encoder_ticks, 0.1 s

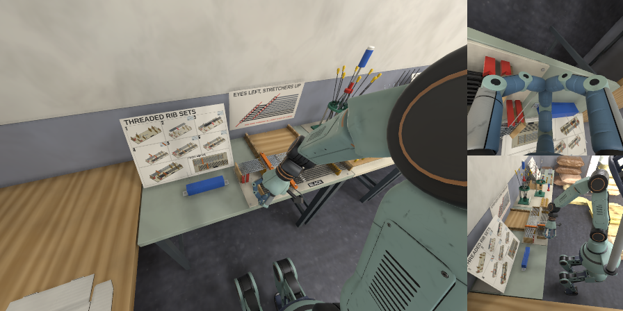R joints 18 1 129 39 49 -138, 341 -1 53, 6 40 -91, -4 91 40, 0, tips 0 -7 133, 7 4 133, -7 4 133. Torso joints 66. Base. Head -18 45. Camera 86 185 586, 67 -22 -71, -31 -95 0
2252,2060,3515,2486,2601,478,0,0,-7,133,7,4,133,-7,4,133,66,0,0,2048,1843,2560

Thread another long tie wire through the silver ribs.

2252,2059,3516,2486,2600,466,0,0,-3,130,1,0,129,-1,0,129,66,0,0,2048,1844,2560
